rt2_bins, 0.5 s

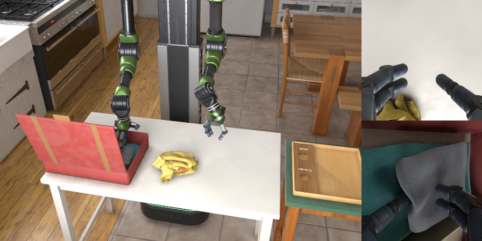R 504 -157 55, 52 0 -85, 85 0 52, 39, tips 0 -28 145, 12 27 147, -12 27 147. L 362 287 98, 0 0 -100, 42 91 0, 40, tips 0 29 145, 12 -28 146, -12 -28 146. Base. Camera 1903 487 1232, -81 -20 -56, -23 97 -1

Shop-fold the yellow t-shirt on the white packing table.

0 118 130 151 131 127 123 177 128 128 128 128 128 128 128 128 128 128 128 128 128 128 128 174 128 128 128 128 128 128 128 128 128 128 128 128
